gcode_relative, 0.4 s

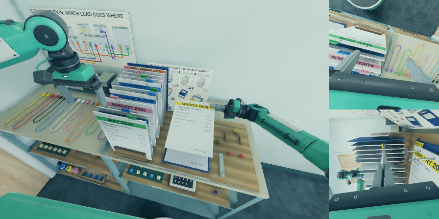R 703 -156 169, 10 99 -3, 14 -4 -99, 4. L 435 324 379, 0 0 -100, 0 100 0, 110. Base. Camera 137 13 678, 70 11 -70, 16 -99 0

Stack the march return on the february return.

T1 G91 G1 X-8.4 Y0.4 Z-49.5 A1.1 B13.1 C-0.1 S0.0
